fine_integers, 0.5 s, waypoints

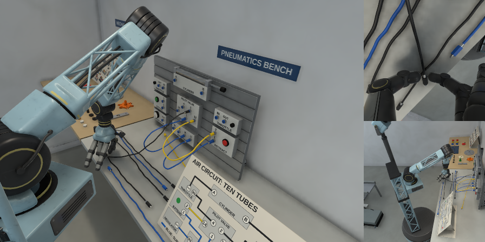R 587 150 24, -4 0 -100, -100 -1 4, 15, tips 0 -20 157, 30 125 157, 0 18 160, -30 124 157. Base. Camera -202 -471 769, 84 25 -49, 31 -95 5
58734,15048,2441,22143,-21913,-489,1516,0,-2015,15746,3034,12468,15690,0,1831,15984,-3034,12441,15687,0,0,0

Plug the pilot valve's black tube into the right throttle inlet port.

58792,14848,963,22125,-21909,-490,1535,0,-2083,15771,3034,12493,15667,0,1807,15972,-3034,12427,15707,-18,-2,6
